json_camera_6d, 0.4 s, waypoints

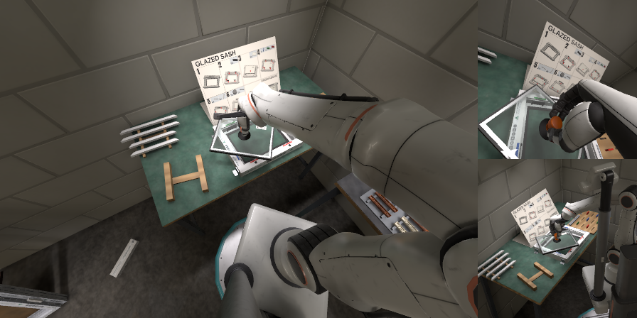R 22 -127 707, -4 47 88, -3 -88 47, 22, tips 21 44 176, 35 86 178, 9 90 178, -15 61 79, -31 59 72. Base. Camera 698, 0 -48 -87
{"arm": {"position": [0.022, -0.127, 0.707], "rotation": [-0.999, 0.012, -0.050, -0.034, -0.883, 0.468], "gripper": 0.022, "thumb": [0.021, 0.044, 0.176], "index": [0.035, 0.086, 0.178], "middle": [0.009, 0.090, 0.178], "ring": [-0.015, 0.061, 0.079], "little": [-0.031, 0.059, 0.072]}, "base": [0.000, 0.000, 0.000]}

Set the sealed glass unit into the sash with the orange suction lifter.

{"arm": {"position": [0.064, -0.155, 0.716], "rotation": [-0.886, 0.389, -0.254, -0.462, -0.792, 0.398], "gripper": 0.008, "thumb": [0.025, 0.079, 0.164], "index": [0.031, 0.069, 0.172], "middle": [0.008, 0.073, 0.171], "ring": [-0.015, 0.061, 0.078], "little": [-0.030, 0.059, 0.073]}, "base": [0.000, 0.000, 0.000]}
